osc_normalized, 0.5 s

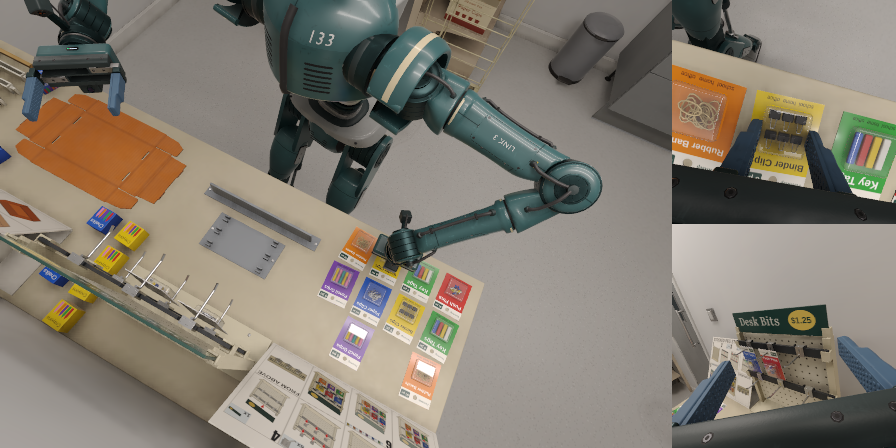R 483 -149 411, 65 76 1, 76 -65 1, 110. L 178 384 17, -22 -4 -97, -24 97 1, 47. Base. Camera 542 391 878, -36 -19 -91, -63 77 9

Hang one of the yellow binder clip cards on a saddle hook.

[0.000, 0.000, 0.000, 0.000, 0.000, 0.000, -1.00, 0.455, -0.191, 0.326, 0.097, -0.378, 0.001, 0.35, 0.000, 0.000, 0.000]
